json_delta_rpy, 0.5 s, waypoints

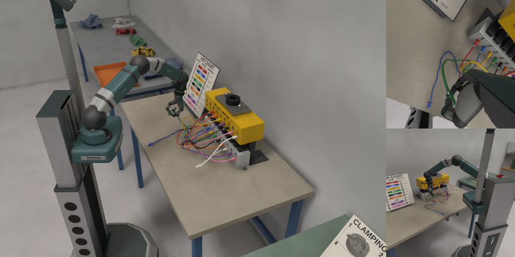R 368 416 991, -74 -30 -60, 63 -2 -77, 2, tips 18 34 106, 19 57 107, 7 45 63. Base. Camera 516 -1315 2060, 0 83 -56, 100 -1 -1

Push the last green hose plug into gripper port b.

{"arm": {"position": {"x": 85.3, "y": -1.8, "z": 56.7}, "rotation": {"roll": 14.7, "pitch": -11.0, "yaw": 50.8}, "grip": 0.00, "thumb": {"thumb_x": 2.1, "thumb_y": 21.0, "thumb_z": -13.0}, "index": {"index_x": 4.3, "index_y": -20.0, "index_z": -13.0}, "middle": {"middle_x": 0.0, "middle_y": 0.0, "middle_z": -0.1}}}
